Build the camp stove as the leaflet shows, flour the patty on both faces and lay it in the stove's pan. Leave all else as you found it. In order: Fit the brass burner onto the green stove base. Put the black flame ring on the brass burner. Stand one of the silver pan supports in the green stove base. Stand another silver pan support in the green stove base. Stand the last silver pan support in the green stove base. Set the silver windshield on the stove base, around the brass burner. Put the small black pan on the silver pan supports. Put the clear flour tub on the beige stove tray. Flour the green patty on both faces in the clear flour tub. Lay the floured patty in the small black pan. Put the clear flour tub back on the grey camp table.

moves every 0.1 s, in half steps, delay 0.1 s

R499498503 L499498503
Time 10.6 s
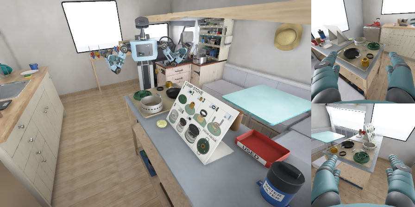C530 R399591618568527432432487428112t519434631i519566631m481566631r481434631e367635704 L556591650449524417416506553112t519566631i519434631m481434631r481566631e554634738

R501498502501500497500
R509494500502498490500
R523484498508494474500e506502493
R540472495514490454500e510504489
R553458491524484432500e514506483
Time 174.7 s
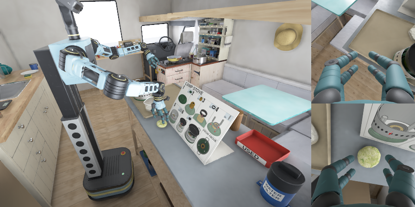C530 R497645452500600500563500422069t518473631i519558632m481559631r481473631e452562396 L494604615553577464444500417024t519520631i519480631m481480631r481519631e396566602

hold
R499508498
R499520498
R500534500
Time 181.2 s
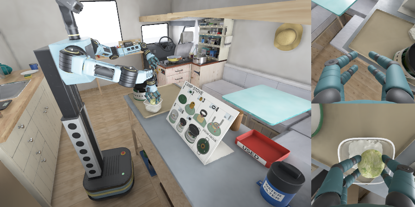C530 R484641501499600500587501450042t518489631i519547631m481547631r481489631e459564431 L494604616553577464444500417024t519520631i519480631m481480631r481519631e396566602

R498556496
R498542496e492512517
R497530497
R498518496500498500500
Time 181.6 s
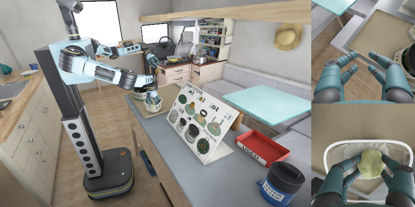C530 R484650501499600500587501450042t518489631i519547631m481547631r481489631e456569434 L494604616553577464444500417024t519520631i519480631m481480631r481519631e396566602

R497508497500496500500
R499502498500506500500
R500500500502514499500m500498500r500501500
R500498500502510499500
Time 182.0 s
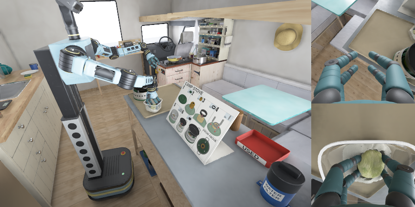C530 R484652501499600500586500450042t518489631i519547631m481547631r481489631e456569435 L494604616553577464444500417024t519520631i519480631m481480631r481519631e396566602

R499498498500498500500i500498500
R498498496500492500500i500497500
Ri500496499m500499500
Ri500496499
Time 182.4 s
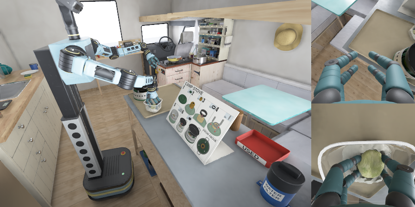C530 R484652501500600500586500449041t518489631i519546631m481547631r481489632e456570435 L494604616553577464444500417024t519520631i519480631m481480631r481519631e396566602

Ri500498500
hold
Ri500501501
Ri500501501 Lt500507500i500492500m500492500r500508500
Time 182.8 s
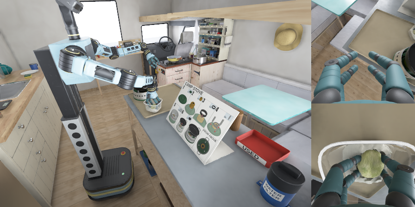C530 R484652501500600500587500450040t518489631i519545631m481547631r481489632e456570435 L494604616553577464444500417024t519520631i519480631m481480631r481519631e396566602

Lt500509499i500483501m500483501r500509500
Lt500508500i500481502m500481502
Ri500499500 Li500481501m500481501
Li500483500m500483500
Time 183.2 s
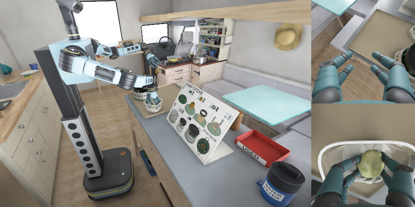C530 R484652501500600500587500450042t518489631i519547632m481547631r481489632e456570435 L494604616553577464444500417047t519528631i519465633m481465633r481527631e396566602

Li500485499m500486499
Li500488499m500489499
Li500491500m500491500
Li500493500m500493500
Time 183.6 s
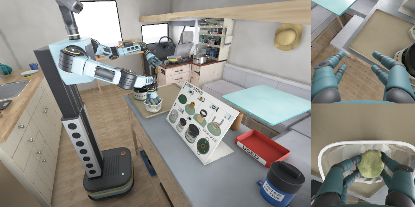C530 R484652501500600500587501450041t518489631i519547631m481547631r481489632e456570435 L494604616553577464444500417064t519529631i519449632m481450632r481528631e396566602

Li500494500m500494500
Li500493500m500494500
Li500493499m500494499
Li500493499m500494499
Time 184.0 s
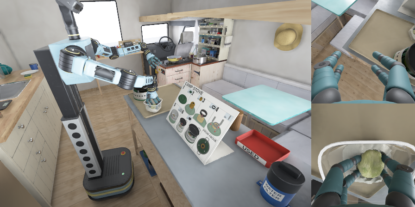C530 R484652501500600500587500450041t518489631i519547631m481547631r481489632e456570435 L494604616553577464444500417072t519529631i519441632m481442632r481528631e396566602

Lm500494499
hold
hold
hold
